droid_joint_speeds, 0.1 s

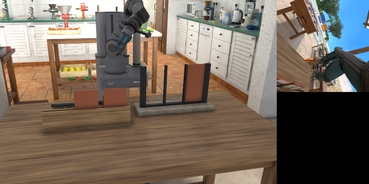R joints -64 25 -67 89 -32 40 40, 582 -36 1123, 15 -52 -84, 89 -29 34, 26, tips 12 20 104, 20 59 105, 5 59 105. Torso joints 514. Base. Camera 1632 -156 1339, -92 18 -36, 19 98 1

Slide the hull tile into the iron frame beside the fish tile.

[-0.02, 0.03, -0.03, 0.04, 0.01, -0.04, 0.02, 0.68, 0.000, 0.000, 0.000, 0.000, 0.000, 0.000, 0.000, 0.000, 0.000, -0.047, 0.000, 0.000, 0.00]
